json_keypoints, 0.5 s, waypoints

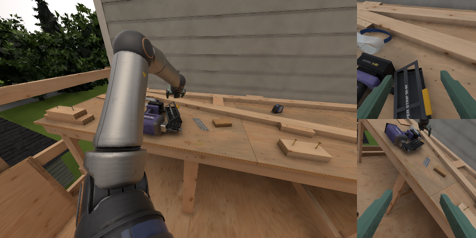R 395 -56 266, 11 90 -42, 94 4 33, 80. L 445 725 168, 32 74 -59, 92 -39 1, 80. Camera 86 78 428, 44 74 -50, 86 -51 0
{"right": {"points": [381.7, -163.4, 317.1, 347.5, -57.8, 249.6, 441.7, -53.4, 282.7]}, "left": {"points": [406.1, 635.9, 239.2, 490.7, 705.1, 168.7, 398.8, 744.5, 168.1]}}

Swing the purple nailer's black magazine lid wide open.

{"right": {"points": [381.6, -163.4, 317.0, 347.4, -57.7, 249.5, 441.6, -53.3, 282.6]}, "left": {"points": [409.2, 634.2, 218.2, 488.2, 708.8, 146.8, 393.7, 741.5, 146.5]}}
